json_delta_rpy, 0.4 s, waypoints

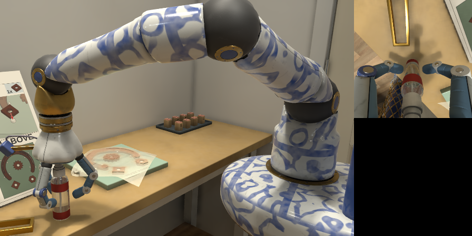R 466 344 41, 0 0 -100, 26 -97 0, 43, tips 0 -30 133, 25 15 132, -26 15 133. Base. Camera -24 780 383, 45 -85 -26, -88 -48 3

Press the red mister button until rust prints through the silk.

{"arm": {"position": {"x": -0.9, "y": 0.4, "z": 10.8}, "rotation": {"roll": 0.0, "pitch": 0.2, "yaw": 0.0}, "thumb": {"thumb_x": 0.0, "thumb_y": 0.1, "thumb_z": 0.0}, "index": {"index_x": 0.3, "index_y": -0.6, "index_z": -0.1}, "middle": {"middle_x": 0.0, "middle_y": 0.1, "middle_z": -0.1}}, "base": {"forward": -0.1, "left": 0.1, "turn_left": 0.0}}
